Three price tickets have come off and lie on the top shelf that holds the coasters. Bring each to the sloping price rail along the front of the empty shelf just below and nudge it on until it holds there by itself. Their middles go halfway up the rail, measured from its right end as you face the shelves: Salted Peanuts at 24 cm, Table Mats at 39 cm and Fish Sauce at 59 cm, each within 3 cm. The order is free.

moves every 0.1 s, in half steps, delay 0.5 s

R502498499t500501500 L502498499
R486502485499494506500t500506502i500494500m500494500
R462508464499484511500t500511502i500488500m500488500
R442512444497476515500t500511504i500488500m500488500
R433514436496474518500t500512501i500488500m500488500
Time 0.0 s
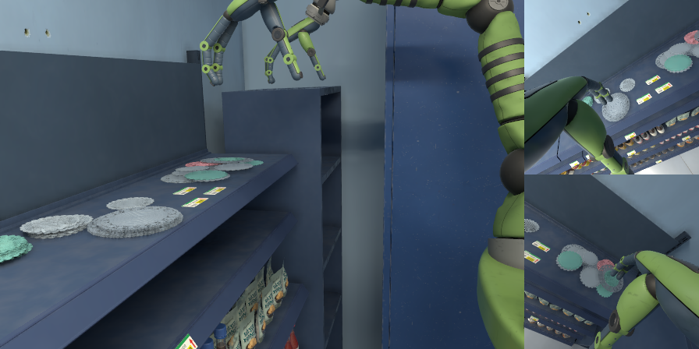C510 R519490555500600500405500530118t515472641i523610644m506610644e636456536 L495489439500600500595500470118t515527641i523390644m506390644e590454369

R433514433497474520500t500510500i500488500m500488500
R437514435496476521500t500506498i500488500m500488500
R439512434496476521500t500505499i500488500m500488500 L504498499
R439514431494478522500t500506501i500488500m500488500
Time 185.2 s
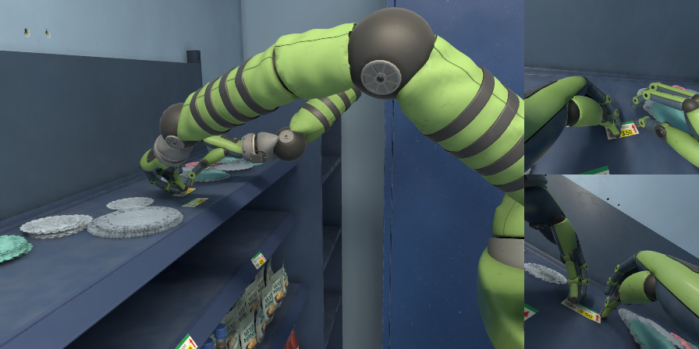C510 R451544505426566512435425512023t514523647i523561644m506561644e585475523 L449546490520571568595501470000t515465646i523455644m506456643e535486386

Rt505490499
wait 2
R504506492487498503500
R505506496476498506500
R506508501466498508500t506491499
R507508502462500509500
R507508502460500511500
R507508502459500512500t506490499
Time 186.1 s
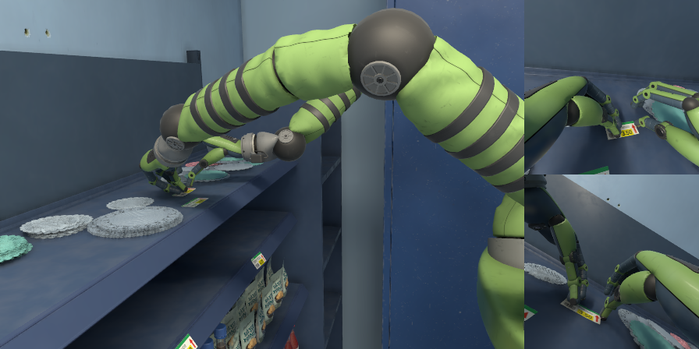C510 R450544505426566512435425512024t514521646i523561644m506561644e585475523 L449546490520571568595502470000t515465646i523455644m506456643e535486386

R507510502457498513500
R507510502459498512500t506490499
R506510498467498510500t506490499
hold
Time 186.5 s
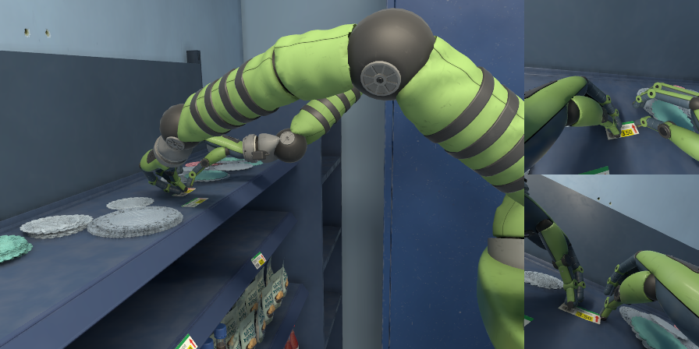C510 R451544506423564502438425524024t514522647i523561644m506561644e585476528 L449546490520571568595502470000t515465646i523455644m506456643e535486386

hold
Rt504489499
R500506487
hold
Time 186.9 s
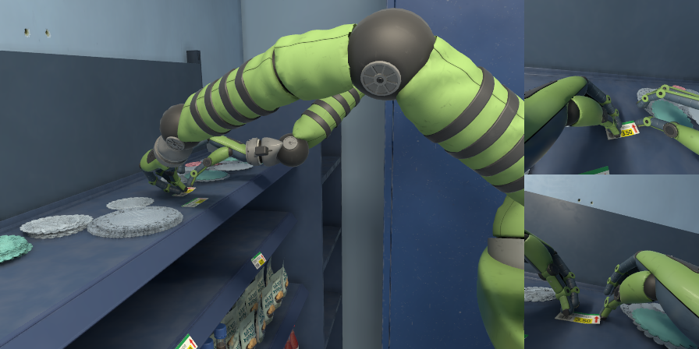C510 R451544508419558490443428539024t515522647i523561644m506561644e585478533 L449546490520571568595502470000t515465646i523455644m506456643e535486386

hold
R500502487
R500498487t503489499
R501494484
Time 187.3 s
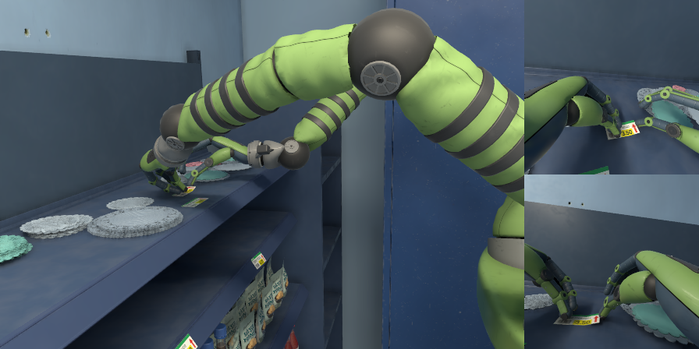C510 R451544508418556486444429543024t516521647i523561644m506561644e585479534 L449546490520571568595502470000t515465646i523455644m506456643e535486386

R501490484
R501484482
R500482480 L503504498
R500484480t504493499
Rt504494499
Rt504495499
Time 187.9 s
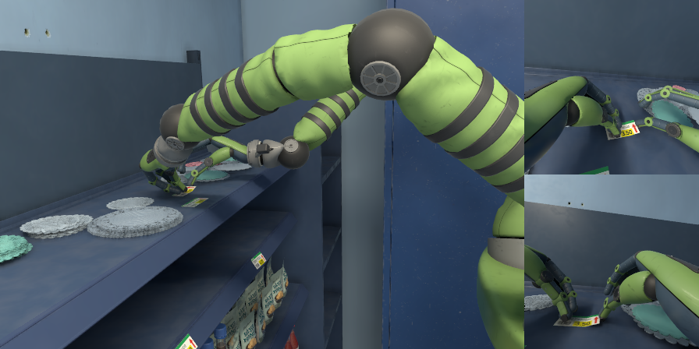C510 R451543508418556486444429543027t515519647i523561644m506561644e585478534 L449546490520571568595502470000t515465646i523455644m506456643e535486386

hold
Rt502495499
hold
R502502493497500500500t501495499
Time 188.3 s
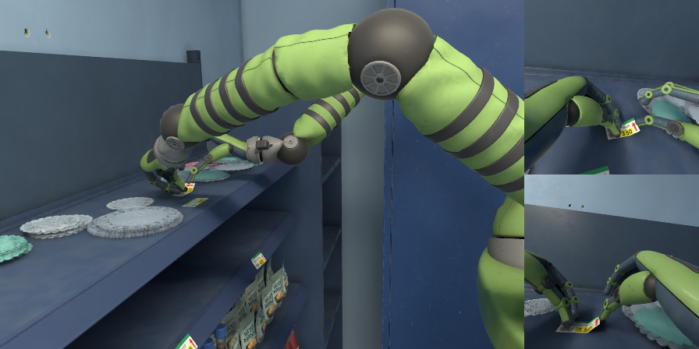C510 R451541507418556486444429543027t515518647i523561644m506561644e585478533 L449546490520571568595502470000t515465646i523455644m506456643e535486386

R502502499484500505500t499498499
R504502505473500508500t497502500
R505504506473500508500t497503500
hold
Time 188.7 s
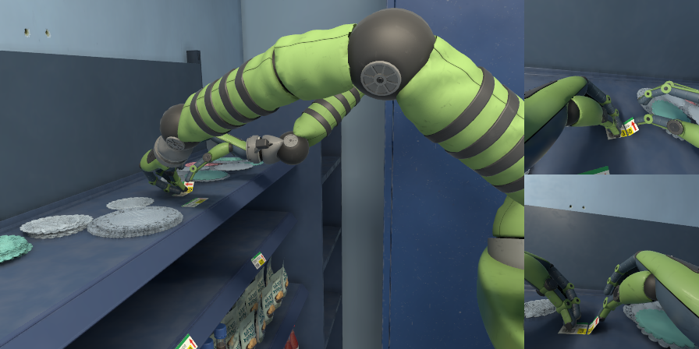C510 R451541506418556486444429543027t518519647i523561644m506561644e585477533 L449546490520571568595502470000t515465646i523455644m506456643e535486386

hold
hold
hold
hold
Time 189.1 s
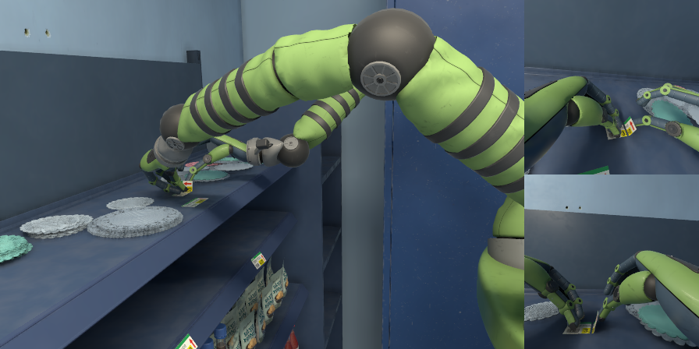C510 R451542506417552480446433550026t515519647i523561644m506561644e585479535 L449546490520571568595502470000t515465646i523455644m506456643e535486386

L503498498
R502498499503500500500 L502488496
R502496496515500496500 L503474488
R501492492528498494500 L506460478
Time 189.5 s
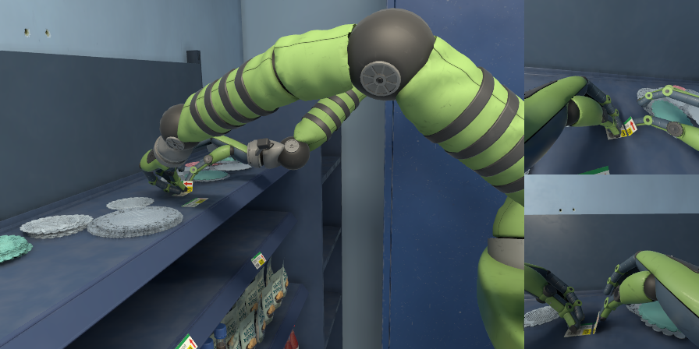C510 R451542506416550478446434552025t515521647i523561644m506561644e585480536 L449546490520571568595502470000t515465646i523455644m506456643e535486386

R500492490535486493500 L514458459
R500492490535474493500 L523464442
R499496496532466496500 L528472428
R501496494530460497500 L533478422
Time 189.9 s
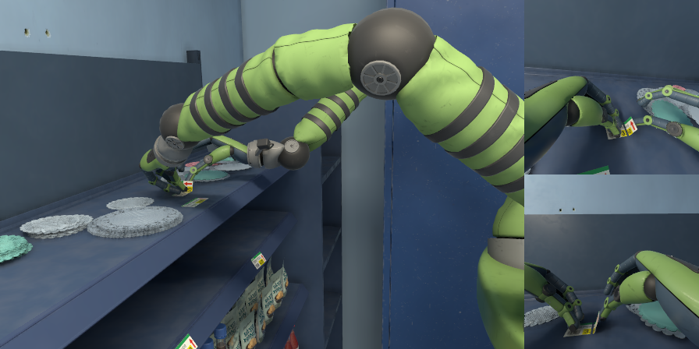C510 R451542506417551479446433551025t515521647i523561644m506561644e585479536 L449545489520571568595501470000t515465646i523455644m506455644e536486386

R500498493530458497500 L535478420499500498500
R500498493530456497500 L533480419
R500498493530456497500 L530488424
R501500494529456498500 L525498430
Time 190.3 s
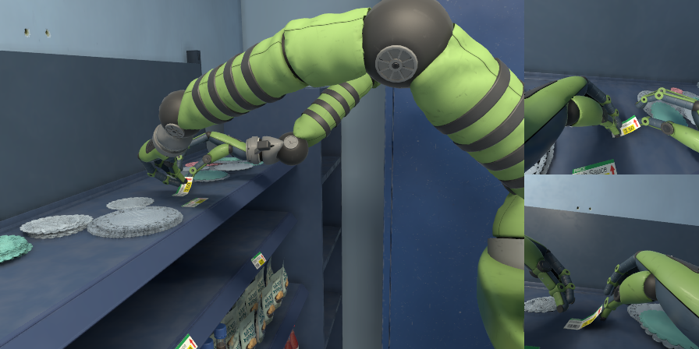C510 R451541504420558481440427533025t515521647i523561644m506561644e586478535 L451540482520571568595502470000t515465646i523455644m506455644e540482380

R501500494529456498500 L518502451
R501502494529456498500
R502500499524464499500e497566578 L507500490
R503500500519472498500
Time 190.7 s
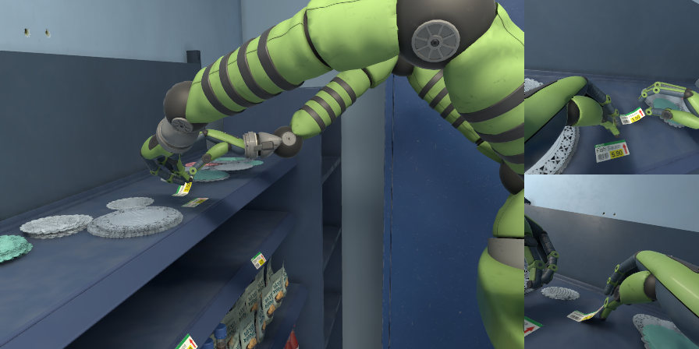C510 R451541502427563474434425506025t515521647i523561644m506561644e587480542 L456537470520571567595501470000t515465646i523455644m506455644e546477371

R503496500514478499500
R502496499513480500500
R500496500513482500500e490546536
R498498501514480499500
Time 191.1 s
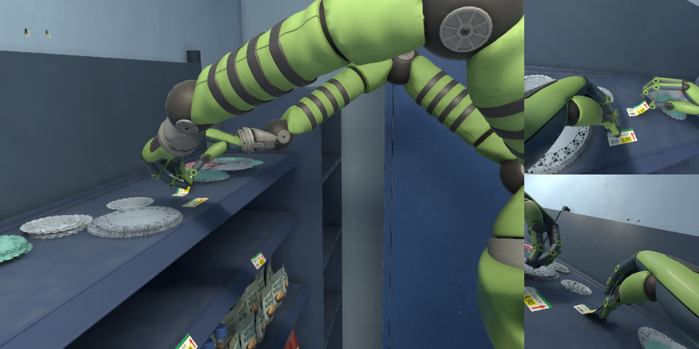C510 R451542500434568468435427479025t515521647i523561644m506561644e587487551 L458537464520571567595501470000t515465646i523455644m506455644e549476367

R502498499517476499500
R502500493519472498500
R504500492522468499500
R504502492525464496500
